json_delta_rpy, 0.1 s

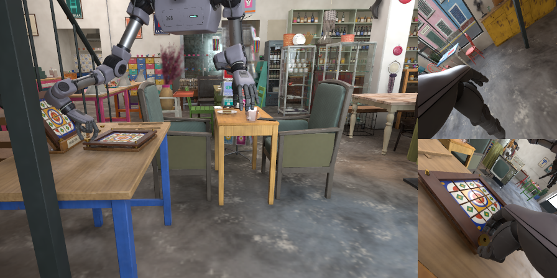R 355 -382 840, 2 0 -100, -49 87 -1, 33, tips 15 23 124, 23 70 125, 5 71 125, -11 40 66, -27 38 59. L 280 320 1005, 0 0 -100, -86 -50 0, 96, tips 15 12 123, 26 -105 124, 5 -106 125, -16 -106 122, -40 -102 103. Base. Camera 1310 544 1162, -91 -31 -27, -32 95 -1

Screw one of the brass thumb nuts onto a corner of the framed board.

{"right": {"position": {"x": 0.0, "y": -0.2, "z": -0.9}, "rotation": {"roll": 0.0, "pitch": -0.1, "yaw": 10.3}}}
